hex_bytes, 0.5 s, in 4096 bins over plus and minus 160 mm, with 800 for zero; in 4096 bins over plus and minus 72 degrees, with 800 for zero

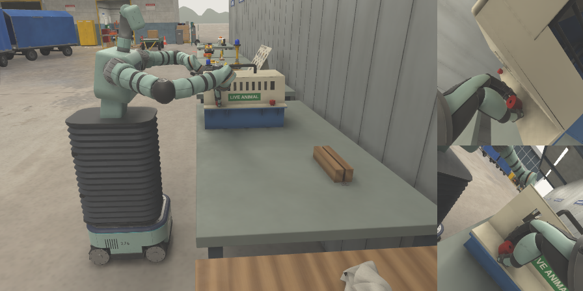R -8 361 1465, -3 97 23, -16 -23 96, 24, tips 12 19 105, 18 57 106, 4 56 106. L -21 361 1800, 24 97 -2, -97 24 4, 25, tips 13 -18 105, 18 -55 106, 3 -55 106. Base. Camera 507, -1 37 93, 100 2 0

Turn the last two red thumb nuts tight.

805800800806751AEFE908178AC7E08017917E47FF81C7EC7FE81D80B7E88B1B12EB381D7227C97F28897D880B80B7E5800800800
